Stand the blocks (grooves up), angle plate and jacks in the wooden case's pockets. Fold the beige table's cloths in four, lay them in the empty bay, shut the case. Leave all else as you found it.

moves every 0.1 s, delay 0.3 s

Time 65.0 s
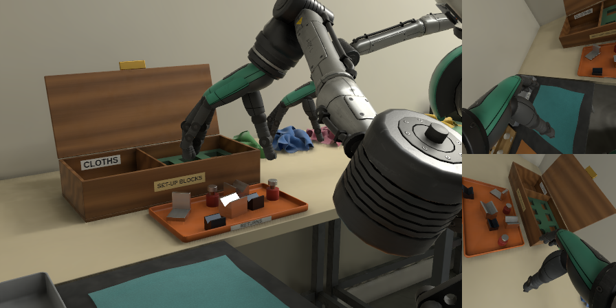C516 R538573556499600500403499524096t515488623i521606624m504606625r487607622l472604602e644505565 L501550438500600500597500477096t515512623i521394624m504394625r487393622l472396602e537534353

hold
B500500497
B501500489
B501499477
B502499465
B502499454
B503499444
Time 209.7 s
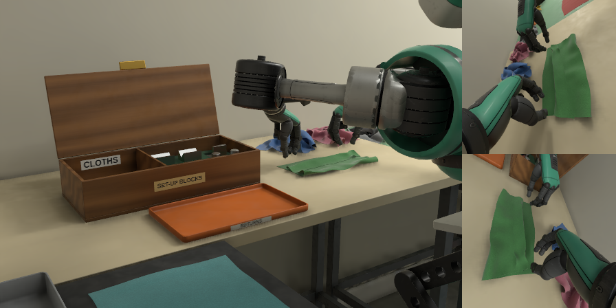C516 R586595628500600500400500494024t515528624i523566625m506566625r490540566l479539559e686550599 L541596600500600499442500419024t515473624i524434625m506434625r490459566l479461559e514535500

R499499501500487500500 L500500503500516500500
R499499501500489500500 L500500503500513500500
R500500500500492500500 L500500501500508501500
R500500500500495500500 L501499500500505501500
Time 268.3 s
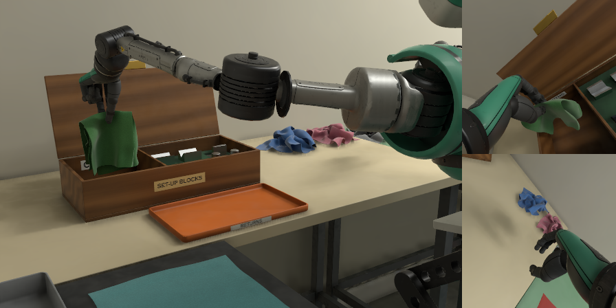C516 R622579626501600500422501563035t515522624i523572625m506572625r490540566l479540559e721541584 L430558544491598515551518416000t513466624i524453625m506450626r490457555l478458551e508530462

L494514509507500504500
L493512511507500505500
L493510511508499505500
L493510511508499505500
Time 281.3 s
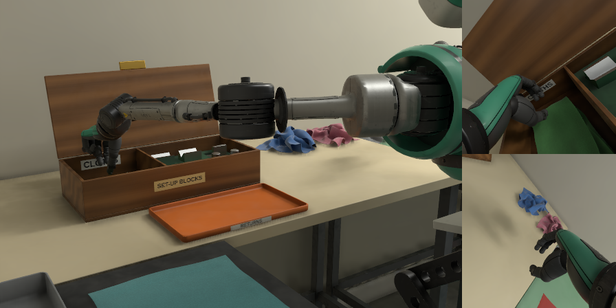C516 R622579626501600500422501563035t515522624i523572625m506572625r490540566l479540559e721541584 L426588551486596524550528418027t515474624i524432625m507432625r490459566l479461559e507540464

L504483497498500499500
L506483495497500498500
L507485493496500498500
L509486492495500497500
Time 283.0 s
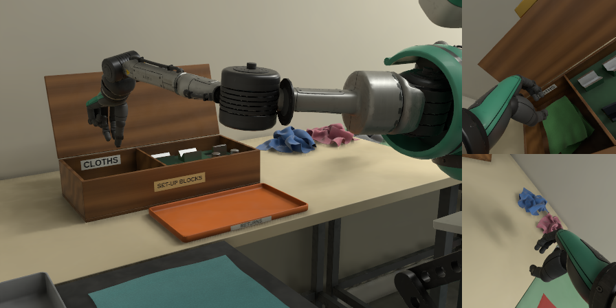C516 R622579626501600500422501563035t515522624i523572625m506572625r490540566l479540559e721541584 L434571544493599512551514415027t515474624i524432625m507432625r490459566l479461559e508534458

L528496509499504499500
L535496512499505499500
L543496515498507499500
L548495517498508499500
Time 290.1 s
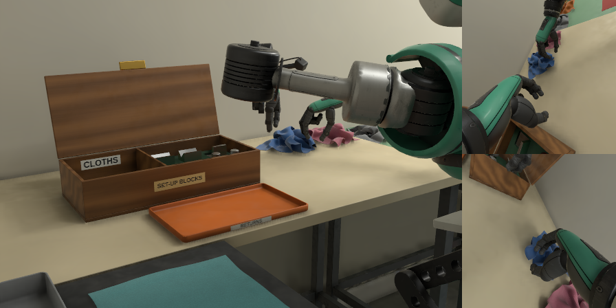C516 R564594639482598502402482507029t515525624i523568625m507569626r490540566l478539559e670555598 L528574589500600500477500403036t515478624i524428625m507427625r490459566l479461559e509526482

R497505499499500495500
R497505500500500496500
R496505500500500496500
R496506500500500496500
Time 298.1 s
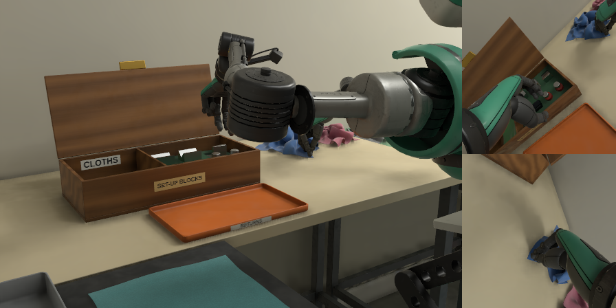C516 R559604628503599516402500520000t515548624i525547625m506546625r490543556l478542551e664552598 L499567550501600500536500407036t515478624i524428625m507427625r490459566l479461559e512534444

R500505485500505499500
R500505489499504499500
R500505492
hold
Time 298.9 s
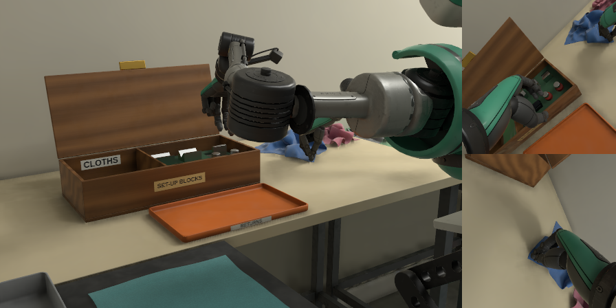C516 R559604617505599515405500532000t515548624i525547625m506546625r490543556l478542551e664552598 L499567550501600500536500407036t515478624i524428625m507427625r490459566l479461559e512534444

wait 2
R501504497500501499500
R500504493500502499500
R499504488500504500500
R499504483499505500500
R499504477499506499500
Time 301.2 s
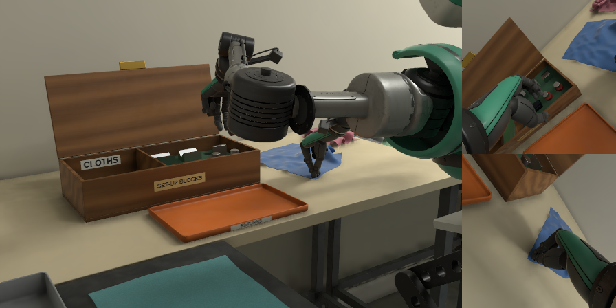C516 R555604576510599511427499568000t515548624i525547625m506546625r490543556l478542551e646558592 L499567550501600500536500407036t515478624i524428625m507427625r490459566l479461559e512534444

R500505491
hold
R501505497
hold
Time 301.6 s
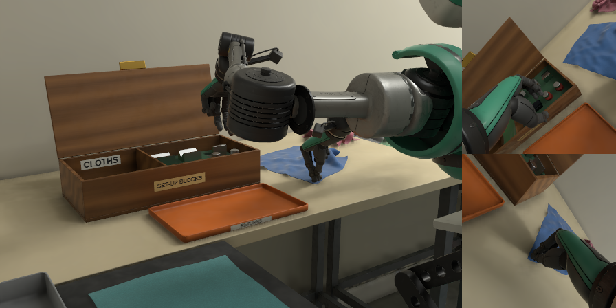C516 R554604568511599510433500575000t515548624i525547625m506546625r490543556l478542551e640560588 L499567550501600500536500407036t515478624i524428625m507427625r490459566l479461559e512534444

hold
R501504499
R501502500
R502498500
R502491501500500499500
R503484504
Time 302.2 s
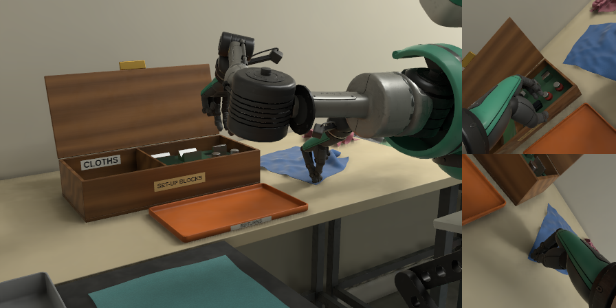C516 R554604567511599510434500575000t515548624i525547625m506546625r490543556l478542551e639560588 L499567550501600500536500407036t515478624i524428625m507427625r490459566l479461559e512534444

R507482510500499499500
R513485518500498499500
R517490525500498500500
R520495529500497500500t500495500i499503500m501504500r500499502l501499502
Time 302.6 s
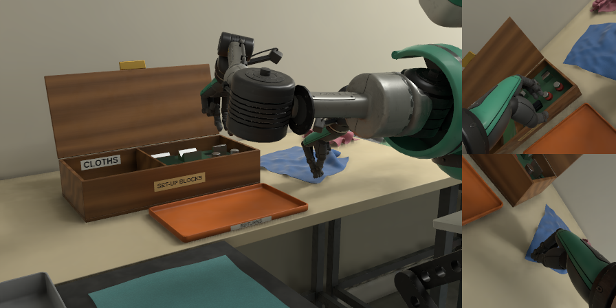C516 R555600568512599510434500575000t515548624i525547625m506546625r490543556l478542551e639559588 L499567550501600500537500407036t515478624i524428625m507427625r490459566l479461559e512534444

R521498530500497500500r500498505l501498505e532495514
R521498530500497500500t499495500i500503501m500504501r500498507l501498506
R520498530500497500500t500508496i498495498m499496498r500499502l500499502
R520498531500497500500t500506497i499496499m499497499r500501497l500501498
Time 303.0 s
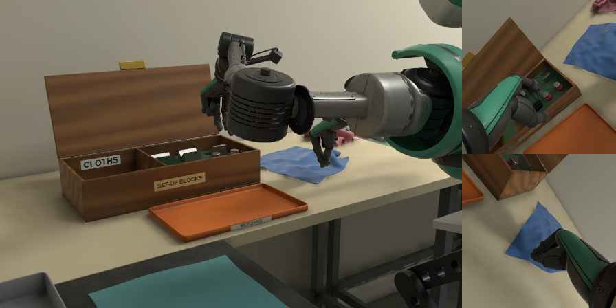C516 R562596578512599511431501572000t516547624i525550625m506549625r490542557l478541552e648557593 L499567550501600500536500407036t515478624i524428625m507427625r490459566l479461559e512534443

R521498531500497499500t499500499i499498499m499501500r500500497l501501498
R521498531500497499500r500501499l500500499
R521498530499497500500r500500501
R521499530500497500500l500500501e531494503
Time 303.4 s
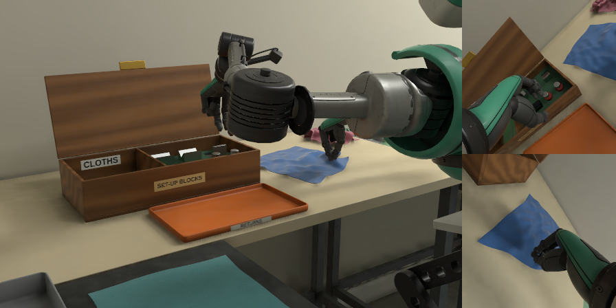C516 R570595590511599511428500569000t516546623i525552626m505549625r490542559l478541554e661556597 L499567550501600500536500407036t515478624i524428625m507427625r490459566l479461559e512534444

R520499530500497500500i500498500e529493501
R518501530500497500500r500500501
R515507529500497500500
R511515526500496500500
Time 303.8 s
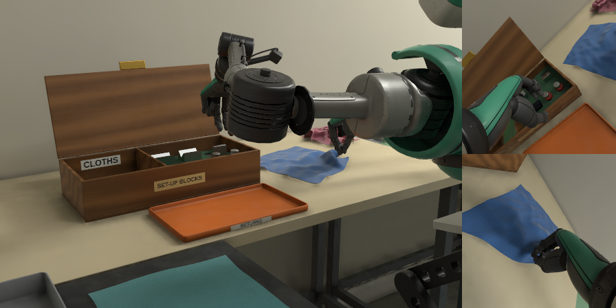C516 R579595603512599512425501566000t515545623i525552626m505549625r490542560l478540554e674554599 L499567550501600500536500407036t515478624i524428625m507427625r490459566l479461559e512534444

R505519517
R502519508t500501499
R500515502
R500510500
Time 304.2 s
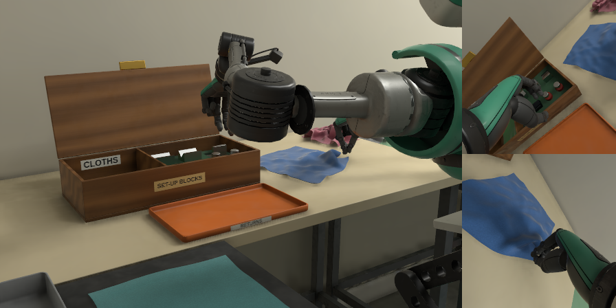C516 R584598614511599512422501562000t516545623i525551626m505549625r490542560l478541555e683554598 L499567550501600500537500407036t515478624i524428625m507427625r490459566l479461559e512534444

hold
Rt501516496i497491497m499491498
Rt503528489i495485494m499486494r500500499
Rt504533484i494482491m499484491r500500498l500500498
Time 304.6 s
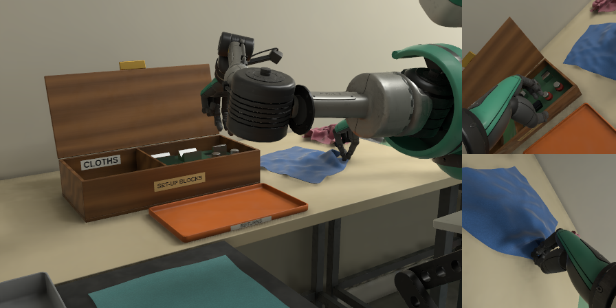C516 R584603615511599512422501562000t516544622i525550626m505549625r490542560l478541555e684556598 L499567550501600500536500407036t515478624i524428625m507427625r490459566l479461559e512534444

R501503499t504529485i493485493r500501497l500501498
Rt502527485l500501498
Rt502527485i494483492r500501498l500501498
Rt502528485i494481491m498486491r499501498
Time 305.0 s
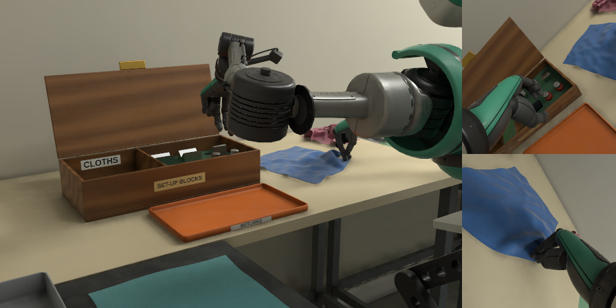C516 R584603615510599512422501562000t517552622i525548625m507545624r490542559l478541554e684556598 L499567550501600500537500407036t515478624i524428625m507427625r490459566l479461559e512534444

hold
Ri493483492
Rt503527485i493483492
Rm499492495
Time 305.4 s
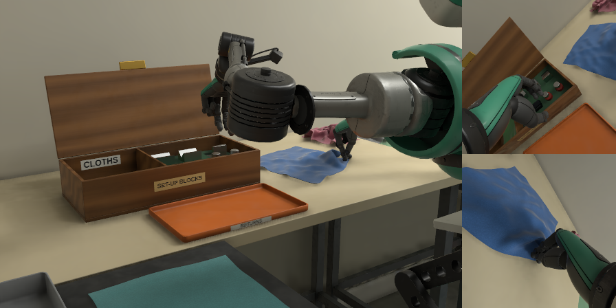C516 R584603615510599512422500562000t516553623i525549625m506545624r490543556l478542551e684556598 L499567550501600500536500407036t515478624i524428625m507427625r490459566l479461559e512534444

hold
Rm499492495
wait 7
R501502500
hold
hold
hold
hold
R501502499
R502502498
R503502497500501500500
R505502496500502500500
R508502494499503500500
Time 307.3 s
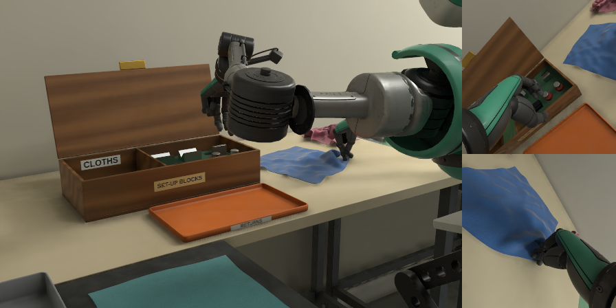C516 R584603615511599512422501562000t515554622i525549625m505540621r489543556l478542551e684556598 L499567550501600500536500407036t515478624i524428625m507427625r490459566l479461559e512534444

R511502491499504499500
R514502488500505499500
R515502487500505500500
R515502487500505500500
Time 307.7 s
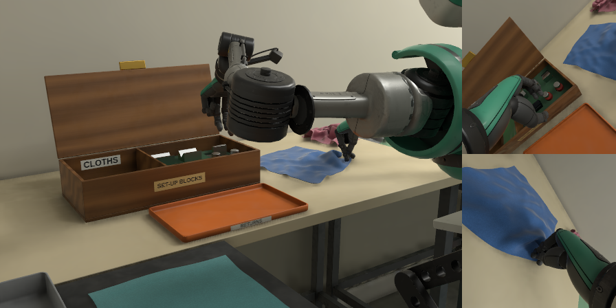C516 R586603614510599512423500564000t515554622i525549625m505540621r489543556l478542551e686556597 L499567550501600500536500407036t515478624i524428625m507427625r490459566l479461559e512534444

R515502487499506500500
R514501487500506499500
R513501489500505499500
R510502491500504499500
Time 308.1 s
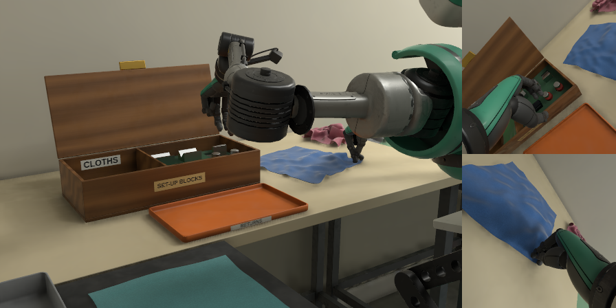C516 R591604609511599511428500569000t515554622i525549625m505540621r489543556l478542551e689557597 L499567550501600500536500407036t515478624i524428625m507427625r490459566l479461559e512534444

R508502494
R505501495499502500500
R503501497
hold
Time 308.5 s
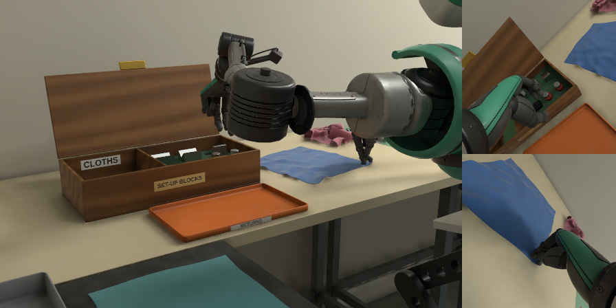C516 R596604605511599511432500574000t515554622i525549625m505540621r489543556l478542551e692557596 L499567550501600500536500407036t515478624i524428625m507427625r490459566l479461559e512534444

R501501499500500499500
hold
hold
hold
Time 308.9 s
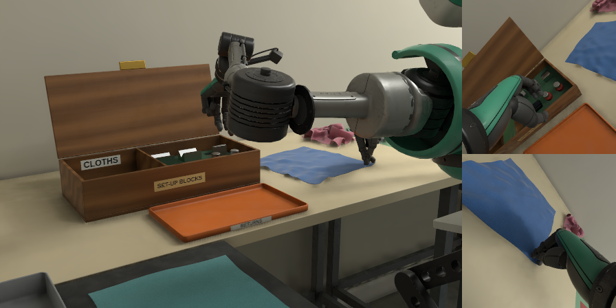C516 R597604604511599510434500575000t515554622i525549625m505540621r489543556l478542551e693557596 L499567550501600500536500407036t515478624i524428625m507427625r490459566l479461559e512534444

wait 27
R500500500 L503500502
R500497501499500501500t504525485 L506500505500499500500t500503500i500497500m499498500
R500493502t502512493i497494497m500502499r500499502l501499501 L511500509500498500500m499497500
R500488503498500502500t500486501i500509500m501518503r500499503l501499503 L515501514500496500500i500497500
R498485504498500503500t500471503i500523501m501536506r500498508l501498504 L522502519500495500500m500499500
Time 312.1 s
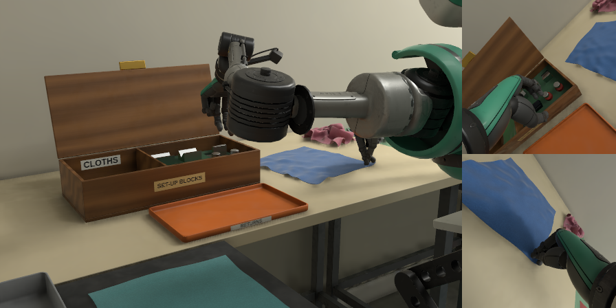C516 R597603604512599510434500575000t515554622i525549625m505540621r489543556l478542551e693557596 L499567550501600500537500407036t515478624i524428625m507427625r490459566l479461559e512534444

R496484506497500503500t500464504m501531506l501498507e502497501 L527503523500494500500e495487523
R493487510497500503500t499465505i501519502e498495502 L530503525500494500500
R490491514498500503500t498482501i499510500m500510501r500499503 L530503526500494501500
R487494516t499494500i499505499m500504500r500500502 L529504526500494500500
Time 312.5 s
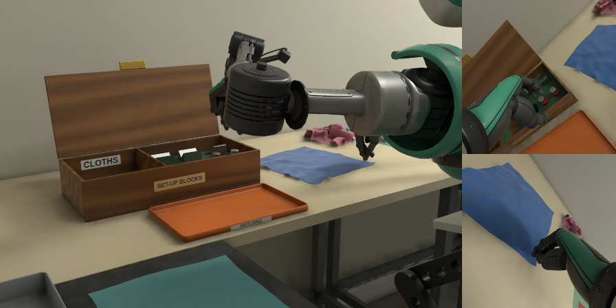C516 R597600604509599508434500575000t516554619i524553624m505545618r490542560l478541554e694556596 L505568556501600500541500409041t515481624i524425625m506425625r490459566l479461559e510532448

R486496516499499502500r500500501 L528505526500493500500
R486497517499499502500 L526509525500493500500
R486498518499500502500 L525515524500493500500
R486498518499500502500 L523518524501493500500
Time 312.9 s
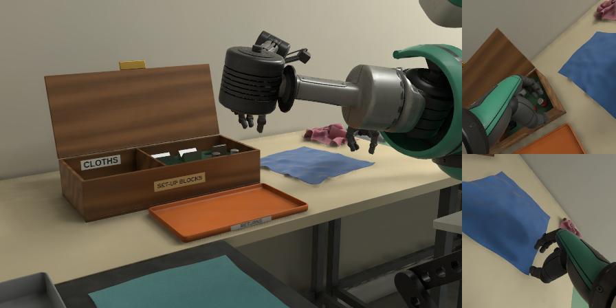C516 R593596609505600505434500575041t515519624i524575626m506574626r490540566l479539559e692555597 L517569566500600500549500413042t515481624i524425625m506425625r490459566l479461559e509526460

R486497518499500502500 L522520524501493501500e505494537
R486497517500500503500 L522521525501493501500e506495538
R487498517500500503500 L521521524501493501500e508497538
R488500516e490500502 L518525520501494500500
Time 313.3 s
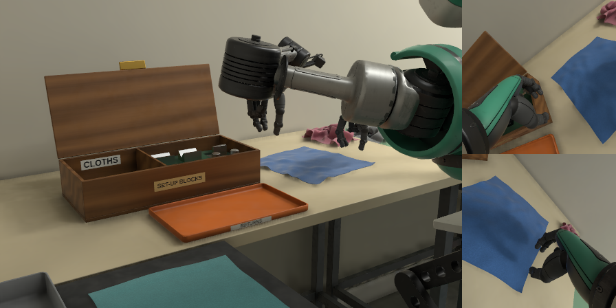C516 R587595616503600503433500574042t515518624i524575625m506576626r490541566l479539559e687555597 L526574576500600500557500418042t515481624i524425625m506425625r490459566l479461559e509523474

R488502515499500501500e490498501 L514527516501495500500
R490506511 L508531510
R494513508500500501500 L504535505
R496514505 L501532502500499500500
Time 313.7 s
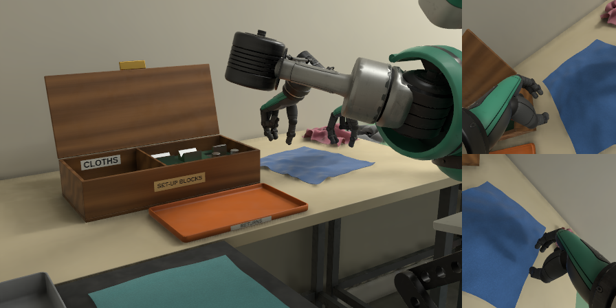C516 R582594623500600502433499574042t515518624i524575625m506576626r490541566l479539559e683556598 L535583585499600501565502424042t515481624i524425625m506425625r490459566l479461559e512522489

R498513503 L500525501
R499510501 L500517501
R500506501 L500511500
R500502500
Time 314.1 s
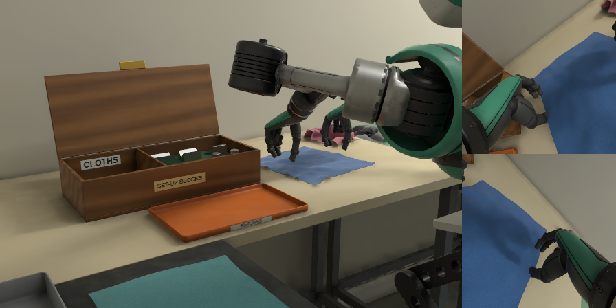C516 R578598627499600502433498574042t515518624i524575625m506576626r490541566l479539559e680556598 L537596588499600502567502426042t515481624i524425625m506425625r490459566l479461559e513527495

hold
hold
hold
R500502500 L501501501
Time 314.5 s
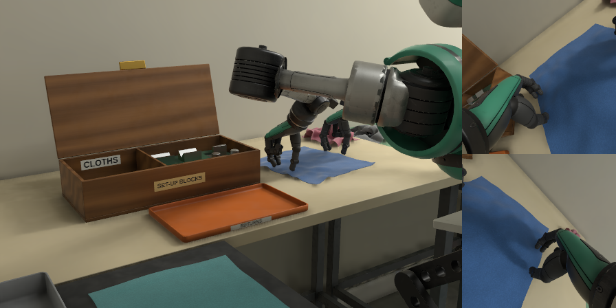C516 R578601628499600502433498574042t515518624i524575625m506576626r490541566l479539559e680558598 L537601588499600502567502426042t515481624i524425625m506425625r490459566l479461559e513529497

R499503501 L501503502
R499505501 L502504502
R499504501 L501504502
R500503500
hold
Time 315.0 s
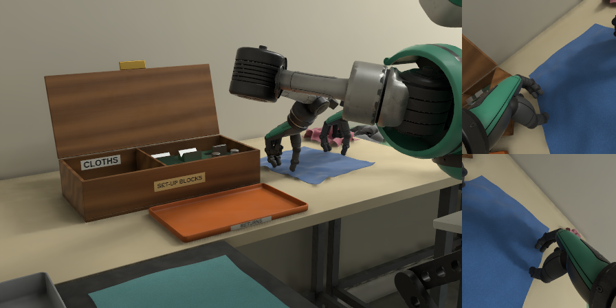C516 R578602628499600502433498574042t515518624i524575625m506576626r490541566l479539559e680558598 L537602589499600502567502426042t515481624i524425625m506425625r490459566l479461559e513530497

hold
hold
R500501500 L500501500
R500502500 L500503500
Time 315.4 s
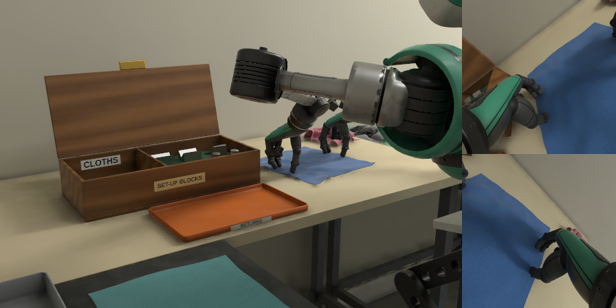C516 R578603628499600502433498574042t515518624i524575625m506576626r490541566l479539559e680559598 L537603589499600502567502426042t515481624i524425625m506425625r490459566l479461559e514530498

R500504500 L500504500
R500505499t501500500 L500504500
L500505500
R500505500 L500506500
hold
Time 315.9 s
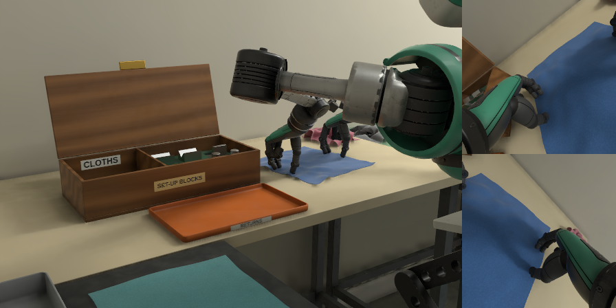C516 R578604628499600502433498574042t514518624i524575625m506575626r490541566l479539559e680559597 L537604589499600502567502426042t515481624i524425625m506425625r490459566l479461559e514531498

Rm500500499 Lt501501500
L500505500
Rt502499500 L500505500500500501500
Rt501504500i500495500m500496500 Lt501496500i500505500m500505500
hold
Ri500495500m500496500 Lm500505500
